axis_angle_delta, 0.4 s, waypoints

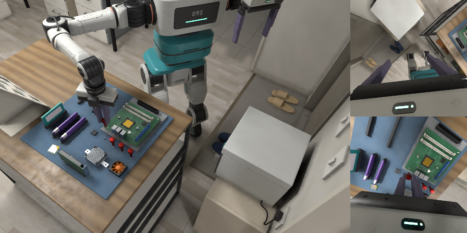R 378 -476 101, 1 0 -100, 56 83 0, 18. L 347 136 327, 0 0 -100, 0 -100 0, 128. Base. Camera 1029 -497 903, -56 28 -78, 38 92 6

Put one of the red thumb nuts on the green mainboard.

right position: -1.3 0.9 -1.0; rotation: 0.00 0.02 1.00 20.3; gripper: 0.0
left position: 0.0 0.0 0.0
base: 0.0 0.0 0.0
